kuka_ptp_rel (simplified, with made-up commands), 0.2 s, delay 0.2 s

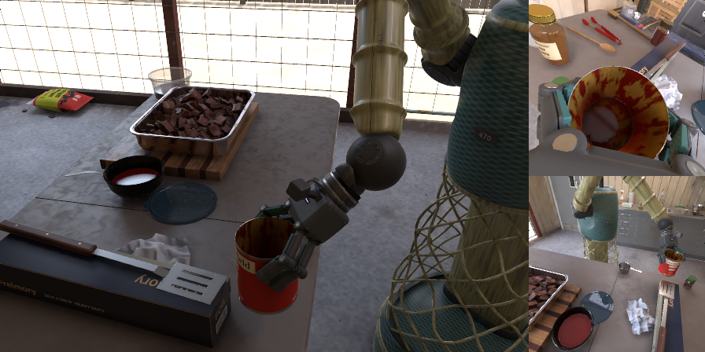R joints 135 -6 34 95 -95 -50 -63, 883 55 1033, 71 -27 -65, -36 -93 -1, 100. Torso joints 600. Camera 1166 495 1507, -47 -71 -53, -83 55 -1

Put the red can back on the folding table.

PTP_REL {A1 -2.14, A2 -1.20, A3 -1.00, A4 -0.31, A5 -2.10, A6 0.35, A7 2.89}
GRIP(84.9)
